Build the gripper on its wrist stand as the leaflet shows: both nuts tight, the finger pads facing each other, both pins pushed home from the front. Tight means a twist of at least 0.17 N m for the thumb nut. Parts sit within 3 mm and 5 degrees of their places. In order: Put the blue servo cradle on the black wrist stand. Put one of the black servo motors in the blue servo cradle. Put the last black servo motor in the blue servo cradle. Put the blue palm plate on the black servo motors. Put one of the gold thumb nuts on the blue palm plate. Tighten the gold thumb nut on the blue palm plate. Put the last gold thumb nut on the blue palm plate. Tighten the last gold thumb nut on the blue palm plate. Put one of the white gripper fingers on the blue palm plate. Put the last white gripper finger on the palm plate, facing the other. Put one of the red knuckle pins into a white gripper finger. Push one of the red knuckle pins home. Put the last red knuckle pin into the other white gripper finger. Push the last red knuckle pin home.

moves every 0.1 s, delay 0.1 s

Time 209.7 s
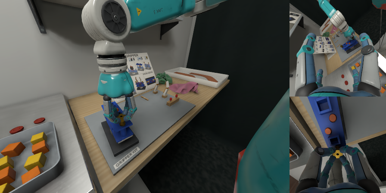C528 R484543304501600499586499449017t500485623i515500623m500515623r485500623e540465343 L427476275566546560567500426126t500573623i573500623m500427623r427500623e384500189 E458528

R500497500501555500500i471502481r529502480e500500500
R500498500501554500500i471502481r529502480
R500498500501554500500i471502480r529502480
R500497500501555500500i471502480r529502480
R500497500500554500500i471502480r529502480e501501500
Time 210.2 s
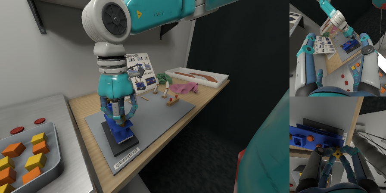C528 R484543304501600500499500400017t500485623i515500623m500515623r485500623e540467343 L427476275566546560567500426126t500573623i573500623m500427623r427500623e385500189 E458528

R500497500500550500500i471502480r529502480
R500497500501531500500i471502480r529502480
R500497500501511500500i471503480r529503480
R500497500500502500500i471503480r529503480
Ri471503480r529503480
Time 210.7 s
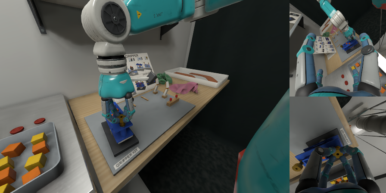C528 R484543304501600500444500417017t500484623i515500623m500515623r485500623e540468343 L427476275566546560567500426126t500573623i573500623m500427623r427500623e385500189 E458528

Rt500515492i477502486m500480488r523502486
R500497500500498500500t500505498i492501497m500493497r508501497
R500497500500496500500t500499500i501500500m500501500r499500500
R501496500500495500500t500498500i502500500m500502500r498500500
R501496500500491500500t500497499i503500499m500503499r497500499
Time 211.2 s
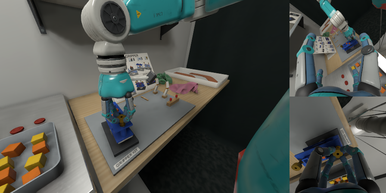C528 R484543304501600500447500415021t500483623i518500624m500517623r484500624e540468343 L427476275566546560567500426126t500573623i573500623m500427623r427500623e385500189 E458528

R501496500500474500500t500496499i503500499m500503499r496500499
R501496499499455500500t500496500i505500499m500504500r495500500
R501497499499445500500i503500500
R501499499499442500500r497500500e498495499
R501499499500441500500
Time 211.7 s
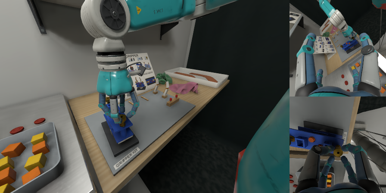C528 R484541304501600499514499401030t500478623i522500623m500521623r479500623e541467343 L427476275566546560567500426126t500573623i573500623m500427623r427500623e385500189 E458528

R501499499499441500500
R501498499499441500500e498495499
R501499499499441500500
R501499499499442500500
R501499500499442501500
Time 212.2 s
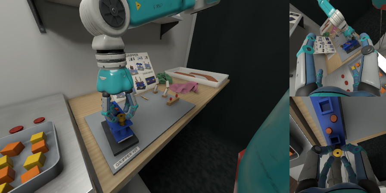C528 R484541304501600500595499470030t500478623i522500623m500522623r478500623e540463343 L427475275566546560567500426126t500573623i573500623m500427623r427500623e384499189 E458528

R501499500499441501500e499497499
R501499499500441500500
R500498499500442500500
R500499499499442500500e498495499
R501499500499441500500
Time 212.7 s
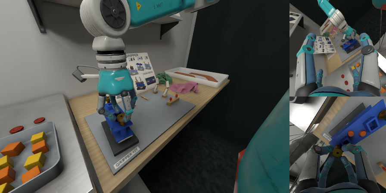C528 R484541304501600500569500572030t500478623i522500623m500522623r478500623e540463343 L427476275566546560567500426126t500573623i573500623m500427623r427500623e385500189 E458528

R501498499499441500500
R501498499499441500500
R500499500499442500500
R500499500499442500500e498496499
R500499499499441500500
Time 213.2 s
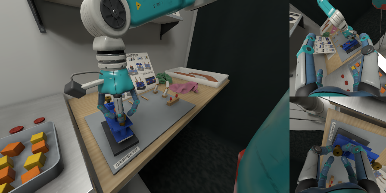C528 R484541304501600499465501594030t500478623i522500623m500522623r478500623e539461343 L427476275566546560567500426126t500573623i573500623m500427623r427500623e385500189 E458528

R501498499500441500500
R501499499499441500500
R501501500499443500500e498498499
R501504500499445500500t500503500i495500500m500496500r504500500
R500502499499445501500t500504500m500495500r505500500
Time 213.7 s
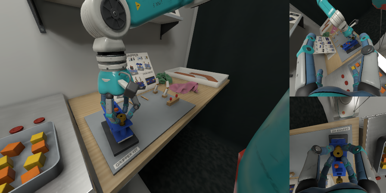C528 R484542304501600500401501512030t500478623i522500623m500522623r478500623e538460342 L427476275566546560567500426126t500573623i573500623m500427623r427500623e385500189 E458528

R500500499499449500500t500504500i494500500
R501499499500468500500t500504500i494500500m500495500r505500500
R501499499500489500500t500504500i499500500m500495500r505500500
Rt500499500m500500499r503500500
Rt500507497i488500494m500489495r511500495
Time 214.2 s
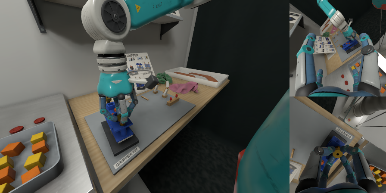C528 R484542304501600499412500453022t500482624i518500624m500517624r483500624e538460342 L427476275566546560567500426126t500573623i573500623m500427623r427500623e385500189 E458528

R501499500501504500500t500514492i476500486m500479487r521500487
R501499499501523500500t500515492m500478488e499498500
R501498499501543500500t500513493i478500488m500480489r519500489
R501498500501552500500
R501498500501554500500
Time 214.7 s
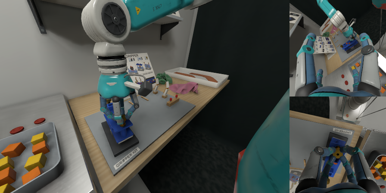C528 R485543304501600500400501495019t500484622i516500623m500516623r485500623e538461342 L427476275566546560567500426126t500573623i573500623m500427623r427500623e385500189 E458528

R501498500501555500500e502501501
R500498500501554501500t500514492i477500486m500478487r521500487
R500498499501555501500t500516491i474500484m500476485r523500485
R501498499501555500500t500515492i476500486m500478487r522500487
R500498500500555500500t500512493i480500489m500481489r519500489e501500500
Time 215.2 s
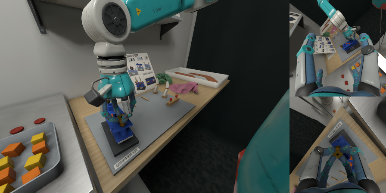C528 R484543304501600500445501584018t500484622i516500623m500515622r485500623e539462343 L427476275566546560567500426126t500573623i573500623m500427623r427500623e385500189 E458528

R500498500500554500500
R500497500501554500500
R500498500501555500500
R500498499501555500500
R500497500501555500500t500514492i477500487m500479487r522500487
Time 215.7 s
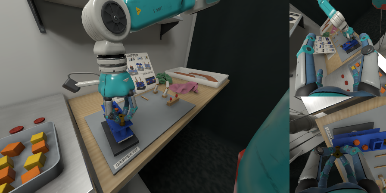C528 R484543304501600499544500590018t500484622i516500623m500515622r484500623e539463343 L427476275566546560567500426126t500573623i573500623m500427623r427500623e385500189 E458528

R500497500501555500500t500513494i480500489m500481489r519500489e500499500
R500497500501554500500t500512494
R500497500501554500500t500514492i478500487m500478487r522500486
R500497500501555500500t500516491i475500485m500476485r524500485
R500497500501554500500t500518490i473500483m500474483r527500482
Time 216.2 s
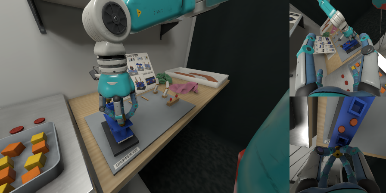C528 R484543304501600499600499508018t500484622i516500623m500515622r484500623e540465343 L427476275566546560567500426126t500573623i573500623m500427623r427500623e385500189 E458528

R500497500501554500500
R500497500501554500500e500500500
R500497500501555500500
R500497500501555500500
R501497500501555500500
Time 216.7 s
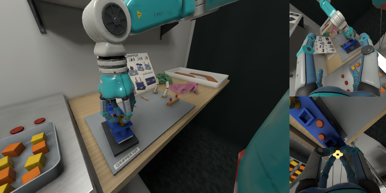C528 R484543304501600500558499418018t500485622i516500623m500515622r485500622e540467343 L427476275566546560567500426126t500573623i573500623m500427623r427500623e385500189 E458528

R501497500501554500500
R501497500501554500500e501500501
R501497500500555500500
R501497500500551500500
R501497500500532500500
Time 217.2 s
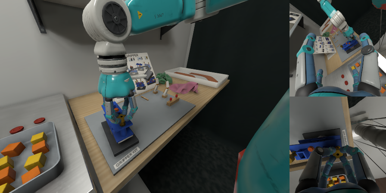C528 R484543304500600499460499408018t500485622i516500623m500515622r485500622e541469344 L427476275566546560567500426126t500573623i573500623m500427623r427500623e385500189 E458528

Rt500515491i475500484m500476485r524500484
Rt500517490i473500482m501473483r526500482
hold
Rt500513493i478500488m500479488r521500488
R501497500500498500500t500505498i492500497m500492497r507500497
R501496500500496500500t500499500i501500500m500501500r499500500
R501496500501495500500t500498500i502500500m500502500r498500500
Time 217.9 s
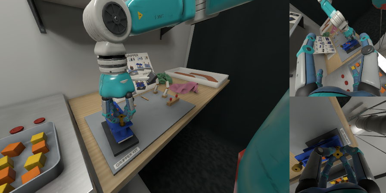C528 R484543304500600499444500417019t500484622i516500623m500516623r485500623e542470344 L427476275566546560567500426126t500573623i573500623m500427623r427500623e385500189 E458528

R501496500501491500500t500497499i503500499m500503499r497500499
R501496499500473500500t500497500i502500499m500502499r497500500
R501496499499455500500t500498500i502500499
R501497499499445500500r498500500e498492499
R501498499499442500500t500499500i502500500m500502500r498500500
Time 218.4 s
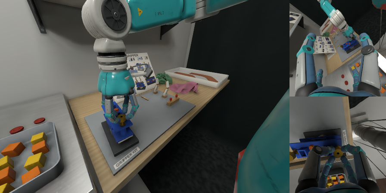C528 R484542304500600500482500402026t500480622i520500623m500520623r481500623e542469344 L427476275566546560567500426126t500573623i573500623m500427623r427500623e385500189 E458528

R501499499500442500500t500498500r498500500
R501499499500442500500
R500499499499442500500
R500499499499441500500t500499500r499500500e499495500
R501499499500441500500t500499500
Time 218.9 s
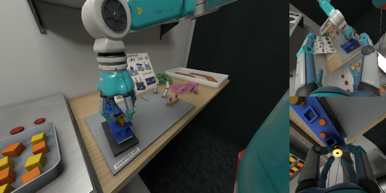C528 R484542304501600499579499439030t500479622i522500623m500521623r479500623e541467343 L427476275566546560567500426126t500573623i573500623m500427623r427500623e385500189 E458528

R501499499500442500500t500499500
R501499499499442500500t500500501
R501498500499442500500
R501498500499442500500e499493499
R500499499499442500500
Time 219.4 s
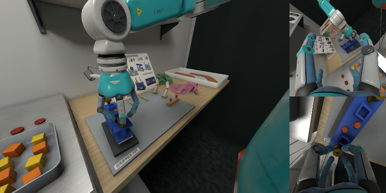C528 R485542304501600500589499545031t500478623i522500623m500522623r478500623e540466343 L427477275566546560567500426126t500573623i573500623m500427623r427500623e385500189 E458528

R500498499499442500500
R501498500499441500500
R501499500499441500500e498497499
R501499499499442500500
R500499499499442501500
